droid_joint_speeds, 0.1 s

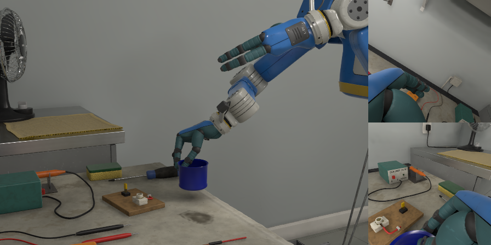R joints 28 44 -52 108 -1 -81 135, 597 -190 80, 52 29 -80, 48 -87 0, 0, tips 15 39 124, 21 51 126, 3 52 125. L joints 27 14 -4 126 26 -83 89, 593 71 373, 36 -86 -37, -87 -45 21, 96, tips 15 12 123, 21 -106 124, 4 -106 125. Torso joints 639. Base. Camera 1104 854 413, -44 -88 -19, -90 44 -1

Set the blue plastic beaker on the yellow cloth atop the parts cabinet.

[0.20, 0.22, 0.27, 0.35, 0.42, -0.32, -0.22, 1.00, 0.000, 0.000, 0.000, 0.000, 0.000, 0.000, 0.000, 0.000, 0.000, 0.00, 0.00, 0.00, 0.00, 0.00, 0.00, 0.00, 0.00, 0.000, 0.000, 0.000, 0.000, 0.000, 0.000, 0.000, 0.000, 0.000, 0.000, 0.000, 0.000, 0.00]
